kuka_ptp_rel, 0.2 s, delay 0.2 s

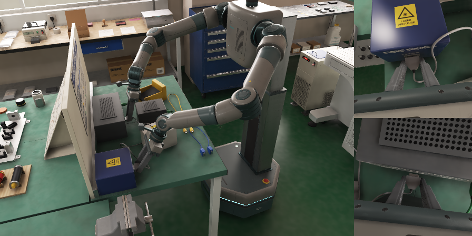R joints 75 18 -95 74 -114 62 66, 758 -52 48, 31 12 -94, -4 -99 -14, 39. L joints 70 45 -92 78 -125 45 43, 801 346 45, 55 -5 -84, -9 -100 0, 38. Torso joints 811. Base. Camera 930 1294 968, -26 -77 -58, -94 35 -4

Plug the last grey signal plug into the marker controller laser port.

R: PTP_REL {A1 -0.13, A2 -1.26, A3 0.41, A4 -3.57, A5 1.19, A6 -0.44, A7 -2.63}
R: GRIP(29.0)
L: PTP_REL {A1 0.00, A2 -0.97, A3 0.10, A4 -2.00, A5 1.14, A6 -0.36, A7 -1.46}
L: GRIP(27.8)
SET_base({forward -0.3, left 0.0, turn_left 0.00})
